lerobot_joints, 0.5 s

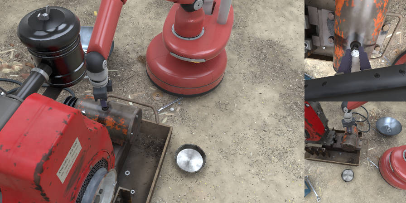R joints 44 54 38 79 -35 59 -113, 621 -224 343, 0 0 -100, -91 -41 0, 18. Torso joints 85. Camera 1237 179 1249, -59 -19 -79, -30 95 0
{"j1.pos": 44.0, "j2.pos": 54.0, "j3.pos": 37.7, "j4.pos": 79.2, "j5.pos": -35.2, "j6.pos": 58.6, "j7.pos": -113.3, "grip.pos": 16, "t1.pos": 84.7}

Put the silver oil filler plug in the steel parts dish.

{"j1.pos": 47.4, "j2.pos": 44.4, "j3.pos": 43.4, "j4.pos": 97.5, "j5.pos": -38.2, "j6.pos": 40.3, "j7.pos": -116.4, "grip.pos": 0, "t1.pos": 84.7}
